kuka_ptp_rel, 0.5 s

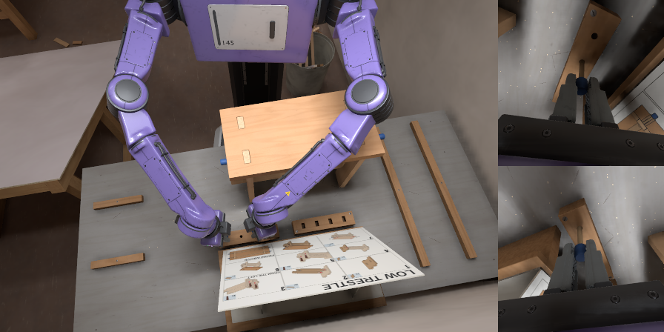R joints 86 12 64 53 -46 -68 -37, 614 -57 94, 0 22 -97, -100 -1 0, 16. L joints 90 13 60 66 -56 -59 -2, 594 33 94, 9 -20 -98, 91 42 0, 16. Torso joints 764. Base. Camera 775 63 1031, -39 -6 -92, -6 100 -4

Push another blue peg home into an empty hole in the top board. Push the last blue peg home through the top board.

R: PTP_REL {A1 2.38, A2 2.07, A3 1.56, A4 3.78, A5 -0.57, A6 -2.19, A7 2.86}
R: GRIP(0.0)
L: PTP_REL {A1 2.33, A2 1.75, A3 1.55, A4 2.90, A5 0.21, A6 -2.59, A7 2.03}
L: GRIP(0.0)
